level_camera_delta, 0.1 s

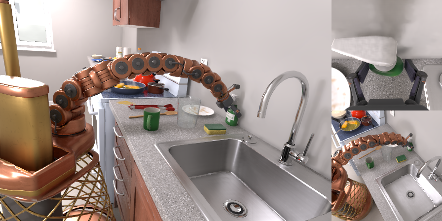R 403 362 1101, 63 73 28, 40 0 -91, 85. Camera 1339, 3 33 95, 100 -9 0

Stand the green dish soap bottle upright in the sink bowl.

R502500501500500500485
